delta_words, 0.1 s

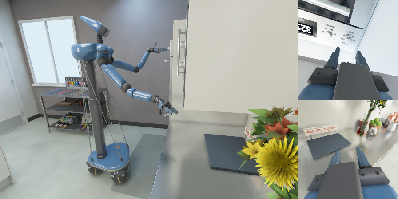R 173 434 1043, 59 23 -78, -73 -26 -63, 50. L 217 -28 2102, 97 0 -24, 24 10 97, 52. Base. Camera 663, -1 30 95, 100 2 0

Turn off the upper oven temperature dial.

done
